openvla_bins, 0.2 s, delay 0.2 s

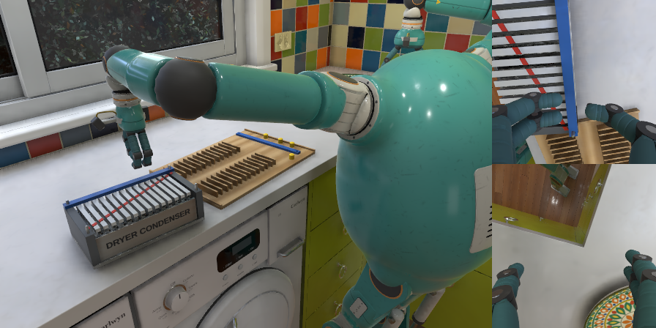R 527 -299 1289, 2 89 45, -90 -18 40, 126, tips 0 -75 146, 12 74 147, -12 74 147. L -256 -2 912, 2 90 44, -52 -36 77, 25, tips 0 21 129, 12 -21 131, -12 -21 131. Base. Camera 525, -3 -89 -45

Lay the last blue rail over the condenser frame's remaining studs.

128 128 128 128 128 128 255 128 128 128 128 128 128 128 128 128 153 115 152 130 150 140 50 128 128 128 128 128 128 128 128 128 128 128 128
